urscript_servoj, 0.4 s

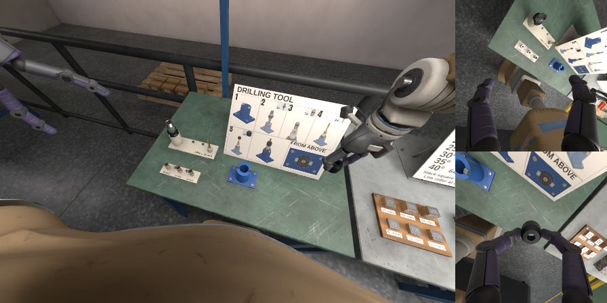R joints 125 32 -116 122 -69 21 -118, 332 -234 1086, 0 0 -100, 42 -91 0, 28, tips 0 -22 145, 0 22 146. L joints 24 128 0 128 -57 50 -91, 259 376 1233, 19 -31 -93, 55 -75 36, 126, tips 0 75 146, 0 -74 147. Torso joints 596. Base. Head 11 57. Camera 84 15 1452, 53 11 -84, 20 -98 0
servoj([2.1731, 0.5662, -2.0312, 2.1289, -1.2051, 0.3596, -2.0671]) # right
rq_move(199) # right
set_thumb([0.000, -0.022, 0.145]) # right
set_index([0.000, 0.022, 0.146]) # right
servoj([0.4144, 2.2325, 0.0085, 2.2382, -1.0032, 0.8701, -1.5828]) # left
rq_move(0) # left
set_thumb([0.000, 0.075, 0.146]) # left
set_index([0.000, -0.074, 0.147]) # left
set_torso([0.596])
set_base([0.000, 0.000, 0.0000])
set_head([0.2005, 0.9932])

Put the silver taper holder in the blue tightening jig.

servoj([2.1738, 0.5650, -2.0313, 2.1268, -1.2062, 0.3609, -2.0683]) # right
rq_move(229) # right
set_thumb([0.000, 0.007, 0.131]) # right
set_index([0.000, -0.023, 0.118]) # right
servoj([0.7427, 1.9379, -0.4259, 2.1104, -1.0276, 0.8231, -1.2442]) # left
set_base([0.000, 0.000, -0.0001])
set_head([0.1992, 0.9929])
